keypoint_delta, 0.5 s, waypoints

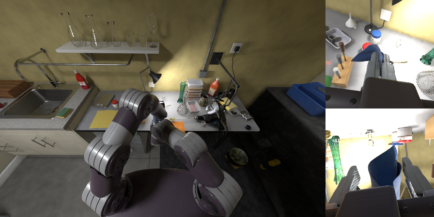R -40 784 550, 1 31 95, -99 11 -2, 76. L -50 571 584, -19 42 89, 98 0 21, 6. Base. Head 0 48. Camera 1688, 1 74 67, 100 -1 0

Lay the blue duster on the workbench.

R497491499492502500508500500 L500500500496500499505500501 B500500500
